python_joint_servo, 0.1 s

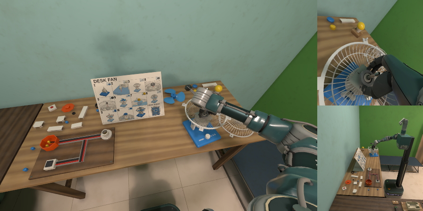R joints 46 60 -61 104 32 -97 108, 511 -355 154, 0 0 -100, 36 -93 0, 41, tips 16 19 125, 24 76 126, 6 74 125, -10 43 56, -22 42 51. Torso joints 808. Base. Camera 130 -20 727, 65 -12 -75, -19 -98 0
arm.servo_j([0.796, 1.039, -1.057, 1.819, 0.559, -1.697, 1.885])
arm.gripper.move(0.041)
arm.move_thumb(0.016, 0.019, 0.125)
arm.move_index(0.024, 0.076, 0.126)
arm.move_middle(0.006, 0.074, 0.125)
arm.move_ring(-0.010, 0.043, 0.056)
arm.move_little(-0.022, 0.042, 0.051)
torso.move(0.808)
base.move(0.000, 0.000, 0.000)

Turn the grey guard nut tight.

arm.servo_j([0.811, 1.097, -1.103, 1.863, 0.556, -1.578, 1.797])
arm.gripper.move(0.043)
arm.move_thumb(0.016, 0.017, 0.125)
arm.move_middle(0.006, 0.076, 0.125)
arm.move_little(-0.021, 0.042, 0.051)
torso.move(0.807)
